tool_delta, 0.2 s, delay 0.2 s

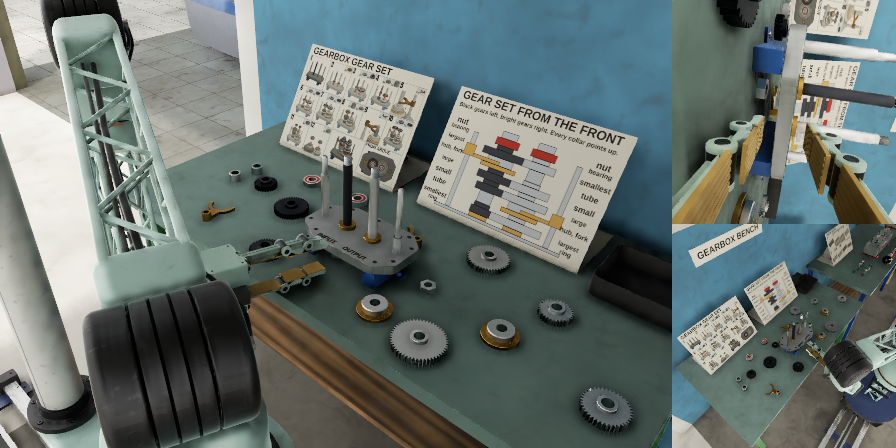R -47 743 998, 83 9 55, 8 -100 5, 50. Camera 798, 0 55 83, 100 0 0

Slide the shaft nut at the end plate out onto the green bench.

R513501505504520498500
